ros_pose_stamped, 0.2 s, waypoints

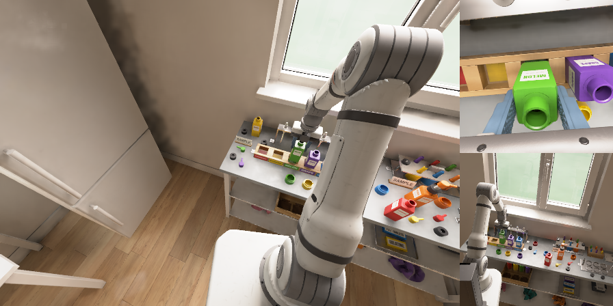R 557 -88 126, -1 0 -100, -26 -97 0, 46. Base. Camera -1 159 750, 61 7 -79, 12 -99 0
pose: {position: {x: 0.5565, y: -0.0875, z: 0.1263}, orientation: {x: 0.992, y: -0.129, z: -0.004, w: 0.001}}
gripper: {position: 0.0455}
base: {forward: 0.0000, left: 0.0000, turn_left: 0.000}

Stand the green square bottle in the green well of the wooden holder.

pose: {position: {x: 0.5566, y: -0.0865, z: 0.1230}, orientation: {x: 0.992, y: -0.129, z: -0.004, w: 0.001}}
gripper: {position: 0.0415}
base: {forward: -0.0001, left: 0.0000, turn_left: 0.000}
